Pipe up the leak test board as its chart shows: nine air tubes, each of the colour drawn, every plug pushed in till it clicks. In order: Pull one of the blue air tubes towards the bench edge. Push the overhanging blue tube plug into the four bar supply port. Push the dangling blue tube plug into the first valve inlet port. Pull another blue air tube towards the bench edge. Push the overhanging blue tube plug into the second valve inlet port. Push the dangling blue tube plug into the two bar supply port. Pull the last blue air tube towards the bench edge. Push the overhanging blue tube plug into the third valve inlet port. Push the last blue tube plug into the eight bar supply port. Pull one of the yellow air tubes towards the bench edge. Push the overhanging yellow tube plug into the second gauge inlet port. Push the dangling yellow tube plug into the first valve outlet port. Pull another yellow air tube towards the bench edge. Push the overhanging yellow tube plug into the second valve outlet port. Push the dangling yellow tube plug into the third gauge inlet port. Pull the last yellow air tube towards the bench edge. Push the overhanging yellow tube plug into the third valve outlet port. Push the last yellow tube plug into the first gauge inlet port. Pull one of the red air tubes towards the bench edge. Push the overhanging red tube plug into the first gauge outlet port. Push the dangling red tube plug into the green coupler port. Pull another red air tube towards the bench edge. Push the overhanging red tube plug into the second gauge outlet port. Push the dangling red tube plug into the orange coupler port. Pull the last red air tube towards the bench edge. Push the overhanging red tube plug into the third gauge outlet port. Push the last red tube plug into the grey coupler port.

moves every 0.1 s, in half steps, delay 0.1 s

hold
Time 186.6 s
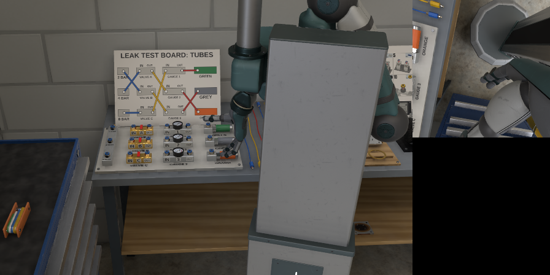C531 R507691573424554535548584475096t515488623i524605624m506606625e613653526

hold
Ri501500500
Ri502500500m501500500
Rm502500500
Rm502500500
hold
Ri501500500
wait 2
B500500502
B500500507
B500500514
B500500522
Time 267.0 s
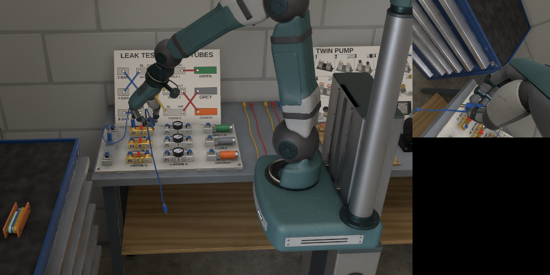C531 R458679572520592534403523494005t515536624i524555625m506558625e543576523

R449568575515500518500
R454558587515504515500
R461550595514506512500
R466544602512508511500
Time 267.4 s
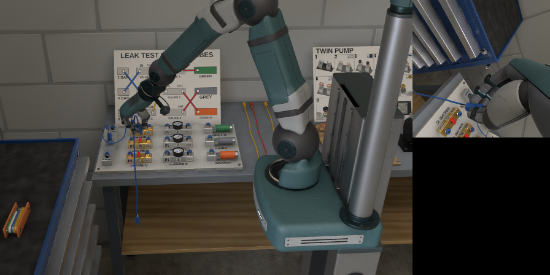C531 R446693590511590543401513498005t515536624i524555625m506558625e524583536

R469540606513508509500
R471538607511508509500t499511497m499491496
R471538607511508509500
R471538607511508509500
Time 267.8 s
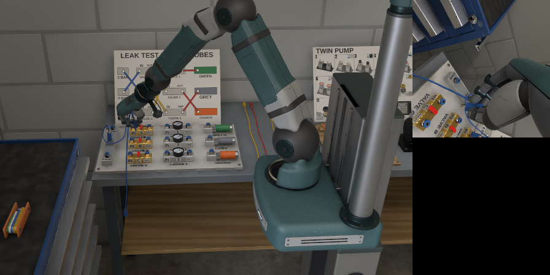C531 R440701612509587549400508505005t515536624i524555625m506558625e514592548

R471536607512506507500
R472536601512506507500
R475536591512504507500t501512496i499494499m500494498
R480538573511504506500
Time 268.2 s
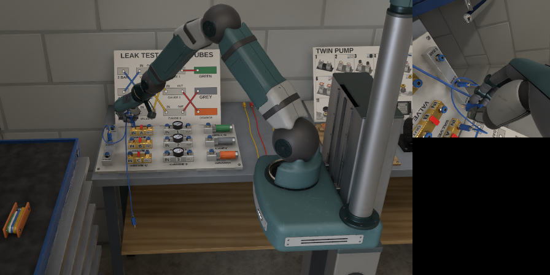C531 R434709632508583555400503509005t515536624i523555625m505558625e507604559

R485540556
R490548535505502503500
R494554519t501513496m500493497
R498554508
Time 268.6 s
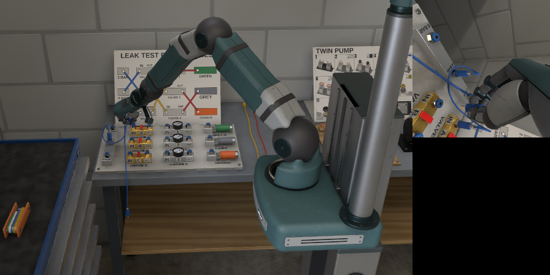C531 R431719641507582557401501511005t515536624i524554625m506558626e503613566

R499548502502500501500
R500530500
hold
hold
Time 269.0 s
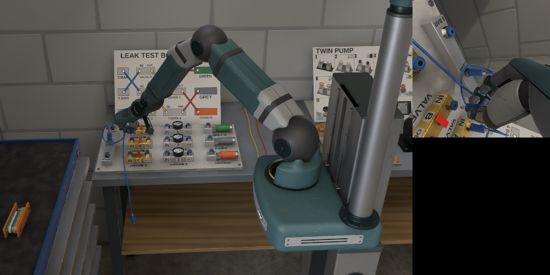C531 R431725641507581558401501511005t515536624i524554625m506558626e502617567

hold
hold
hold
R500502500496504503500
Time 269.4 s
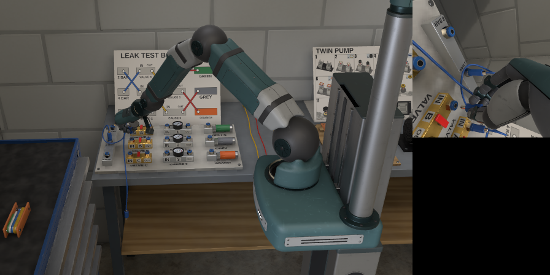C531 R431725641507581558401501511005t515536624i524554625m506558626e502617567

R501506498494508503500
R503508499493508505500
R503508499493508505500
R500510500
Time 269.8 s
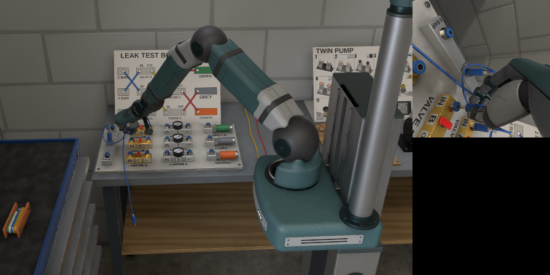C531 R432727641507584553401498516005t515536624i524554625m506558626e501618568

R500510500497502501500
R499508502
R498504504
R496502507
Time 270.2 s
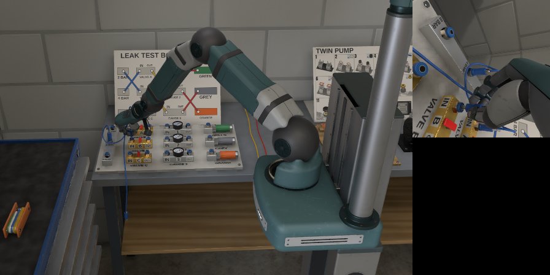C531 R432728641507585552401498517005t515536624i524554625m506558626e501619568

R496502507
R499502506
R501504503
R501508498
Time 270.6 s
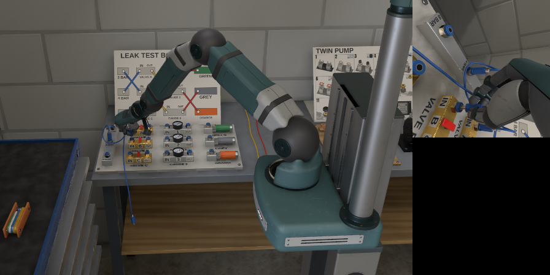C531 R431728642508585552401498517005t515537624i524554625m506559626e501620569

R503510495
hold
hold
R501506498
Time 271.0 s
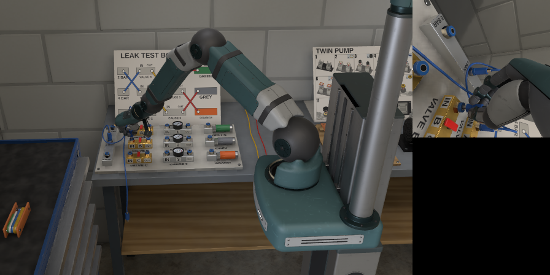C531 R431729641507585553401498517004t514537624i524554625m506558626e501620569

hold
hold
Rt502516494i499493497m500491496
Rt503525489i498489495m500486493
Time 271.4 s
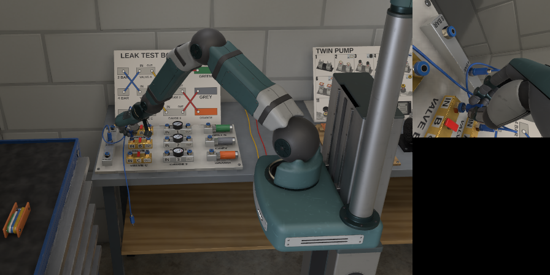C531 R431729641507585553401498517004t514537624i524554625m506558626e501620569

R502508501t504528488i497488495m499485493
R503512499
R503514499
R502514501i497489495m500484492
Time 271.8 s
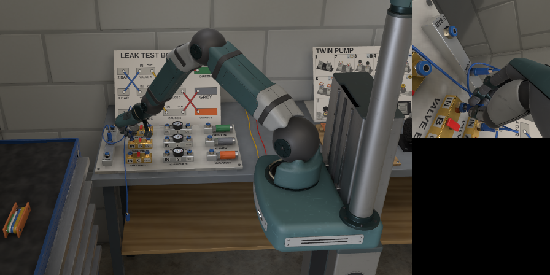C531 R432730641507585553401498517001t515539624i523552625m504559626e501620569

R502518501
R504522502
R504526502
R504528502
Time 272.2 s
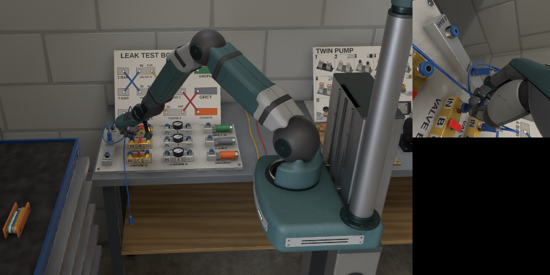C531 R432730641507584553401497517001t515540623i523552625m504559626e500621569

R504530502
hold
hold
R498502504500500500500
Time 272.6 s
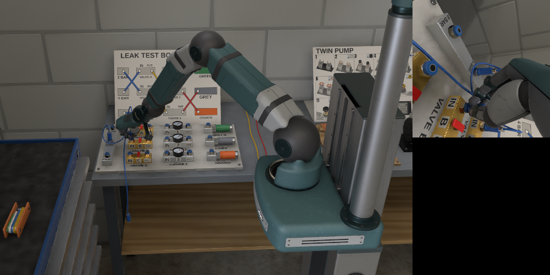C531 R432732641507584553401497517001t515540623i523552625m504559626e500622569

hold
R498504504
hold
R500500500
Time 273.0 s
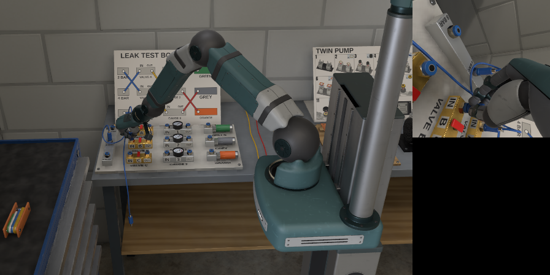C531 R432731641507584553402497517001t515540623i523552625m504559626e500621569

hold
hold
R499502502
hold
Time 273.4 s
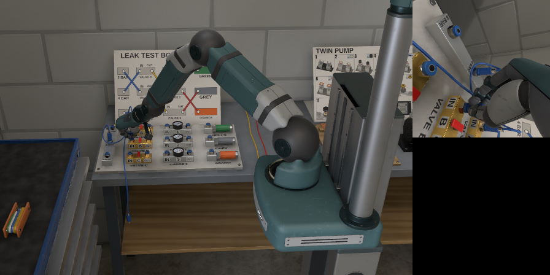C531 R432731640507584553402497517001t515540623i523552625m504559626e500621569

Rt502521491i498492496m501486493
Rt501507497i499500499m501494496
Rt500494500i501509500m501502498
Rt500491501i501511501m501504499
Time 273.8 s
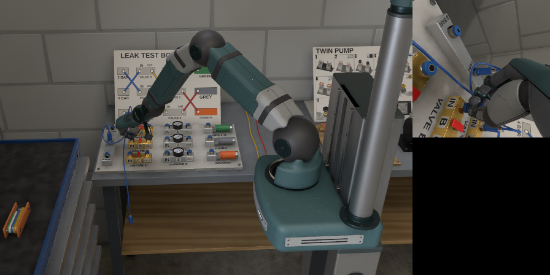C531 R432731641507584553402497517002t515539623i523553624m504560626e500621569

Rt500491501i501512501m501503499
Rt499493501i500506501m501503500
Rt500498500i500501500m502502500
Rm502502500
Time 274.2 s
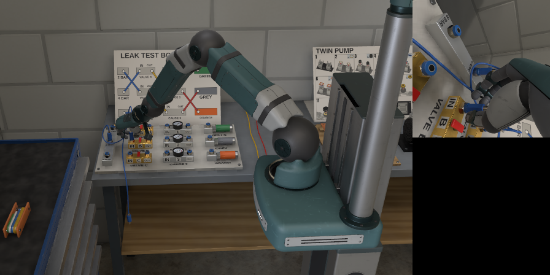C531 R432731641507584553401497517019t515530624i524564625m506563625e500621569

Rt500501500
hold
Rm501500501
hold
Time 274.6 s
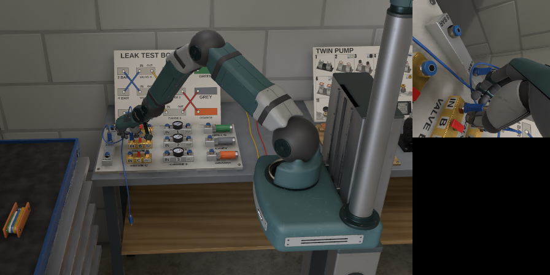C531 R432731641507584553401497517018t515530624i524563625m507564625e500621569

Rm500500501
R501498498t500496500i500504500m499505500
R501496494498500499500m499506500
R501488489m499506500
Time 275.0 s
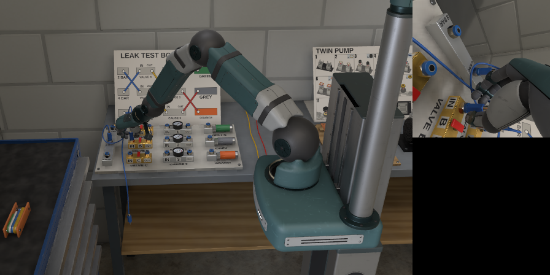C531 R432731640507584553401497517021t515529624i524565625m507566625e500621569

R499472486500498500500
R496456482m499500500
R495446479500496500500m500498500
R497442476500496500500
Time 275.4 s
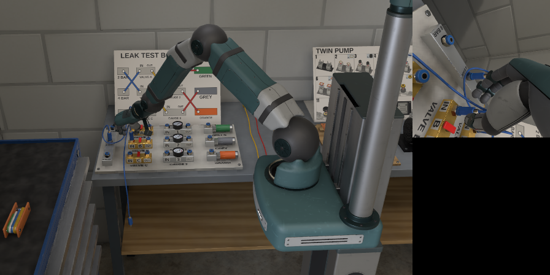C531 R431723637506585553401497515026t515527624i524567625m506569625e502615566

R498428467500496500500
R501422453500494500500
R510440428501490498500
R519468408499488497500
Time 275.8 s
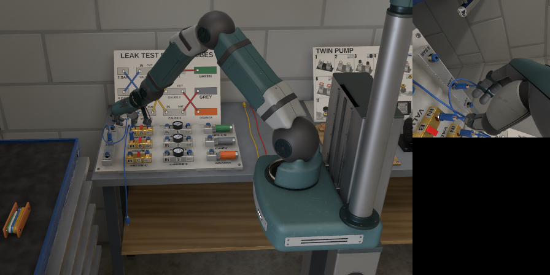C531 R432709627503584554401497511026t515526624i524567625m507568625e507603557

R525492397499486497500
R526504395501486498500
R526512395501484498500
R524516394500484496500
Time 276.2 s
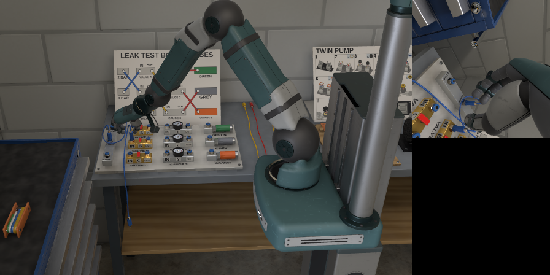C531 R437709606499584555400498501026t515526624i524567625m507568625e511594548

R525528397500484496500
R524542403499484497500
R519566419499486497500
R512584436501488498500
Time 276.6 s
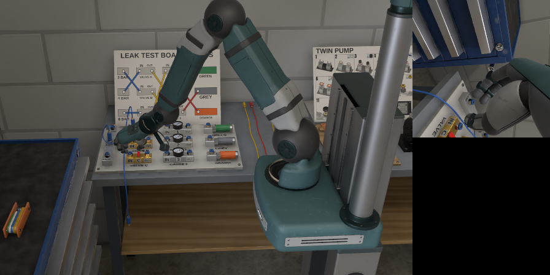C531 R441715588495583555400500491026t515526624i524567625m507568625e510592543

R508598456
R505604475500496500500
R501608489
R500608496
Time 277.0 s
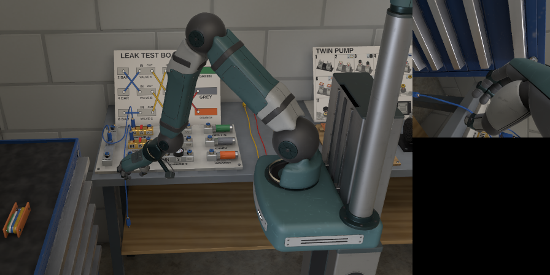C531 R443735581493583555401501486026t515526624i524567625m507568625e499603546

R499606497
R499600497
R499580497
R499556497
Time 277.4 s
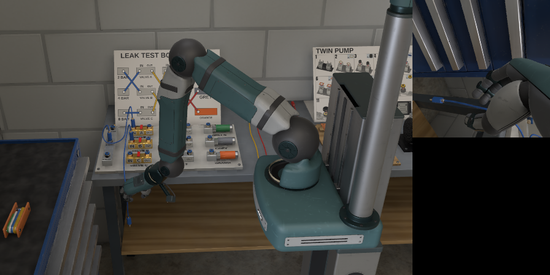C531 R443757581493583555401501486026t515526624i524567625m507568625e488621552

R499528497
hold
R500500500
hold
R497502501
R490516501
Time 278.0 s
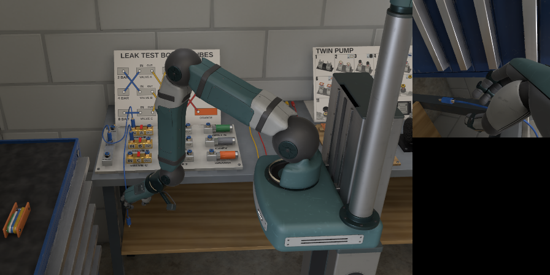C531 R443762581493583555401501486026t515526624i524567625m507568625e485629554

R477534504500498500500
R464558507
R456572510500498500500
R460574514
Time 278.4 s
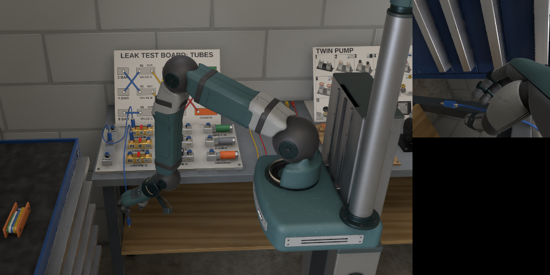C531 R437771582492583555401501485026t515526624i524567625m507568625e481639554

R471566519
R486554522500502500500
R492542523500504500500
R496534520499504502500
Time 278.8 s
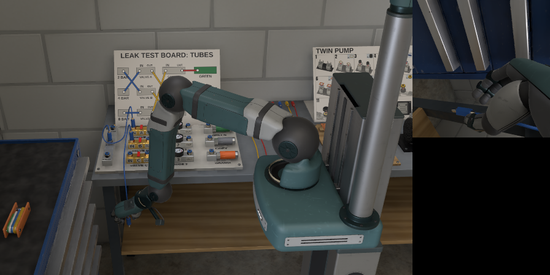C531 R432782586493583555401501485026t515526624i524567625m507568625e480650556

R498526517499504502500
R500514509
R498504504500500500500
R500500500
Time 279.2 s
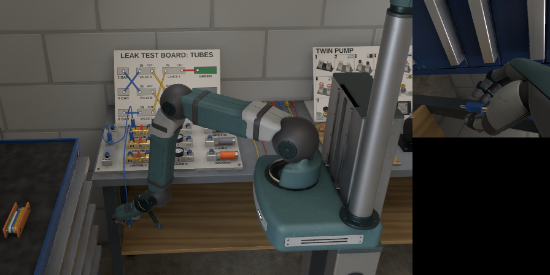C531 R432788589494584555401501488026t515526624i524567625m507568625e480656558

hold
hold
hold
R500498500501498498500
R501498498500496496500
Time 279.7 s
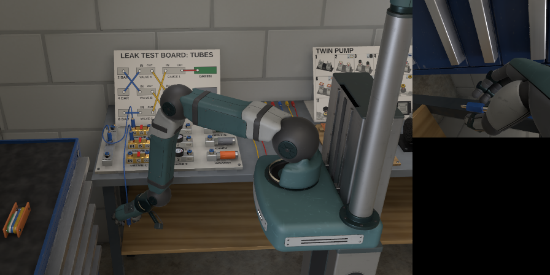C531 R432788589494583555401501488026t515526624i524567625m507568625e480656558

R501498498501496494500
R501498498501496494500
hold
hold
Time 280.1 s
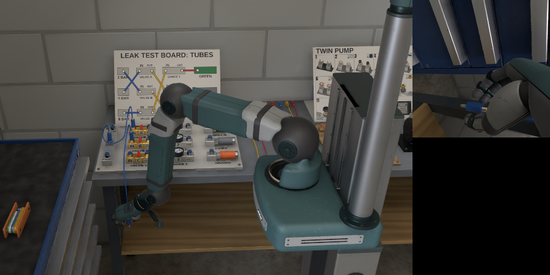C531 R432788589495583555401505485026t515526624i524567625m507568625e480655558

R501500498
Rt500505500i500496500m500495500
hold
Ri500496500m500495500
Rt500504500i500496500m500495500
